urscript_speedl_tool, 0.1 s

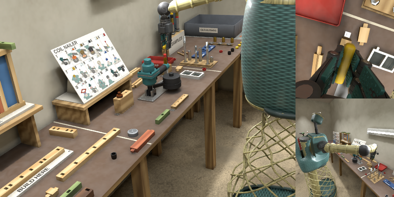R 58 670 2219, -2 100 -3, 87 0 -49, 17. Base. Camera 845, -4 42 91, 100 9 0

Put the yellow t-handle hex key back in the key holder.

speedl(in_tool([0.006, 0.007, 0.109, 0.00, 0.00, 0.00]), a=5)
rq_move(255)
set_base([0.000, 0.000, 0.00])
